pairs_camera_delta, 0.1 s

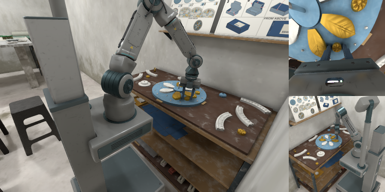R 265 5 841, -2 87 49, 94 19 -30, 39. Base. Camera 458, 2 -87 -49

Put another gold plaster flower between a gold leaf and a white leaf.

position x=-1 y=-6 z=-17 rotation rx=-0.4 ry=-0.6 rz=+0.0 | base forward=+0 left=+0 turn_left=+0.0
